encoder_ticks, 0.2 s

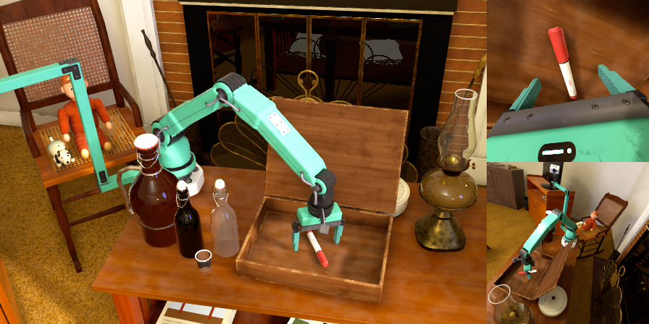R joints -22 47 80 58 38, 500 203 31, -7 -3 -100, -28 -96 5, 110. Camera 1433 -479 1129, -73 37 -58, 49 87 -6
1797,2581,2960,2703,2485,110

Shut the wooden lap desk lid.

1782,2526,2978,2740,2560,110
